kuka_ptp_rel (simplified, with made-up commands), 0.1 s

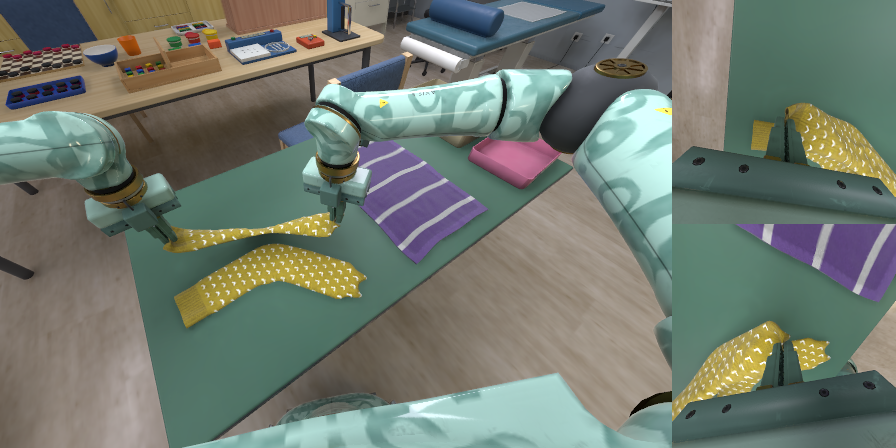R joints 102 22 -99 99 -119 97 -105, 478 -63 914, 1 1 -100, -47 -89 -1, 3. L joints 115 52 -117 108 119 -86 106, 479 270 912, 1 1 -100, 46 -89 0, 2. Torso joints 283. Base. Head -9 53. Camera 161 -12 1310, 59 -9 -80, -16 -99 0

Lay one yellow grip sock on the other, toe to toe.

R: PTP_REL {A1 -0.01, A2 0.31, A3 -0.06, A4 0.31, A5 -0.04, A6 -0.06, A7 0.03}
R: GRIP(1.4)
L: PTP_REL {A1 0.01, A2 0.29, A3 0.03, A4 0.41, A5 0.10, A6 0.24, A7 0.52}
L: GRIP(1.7)
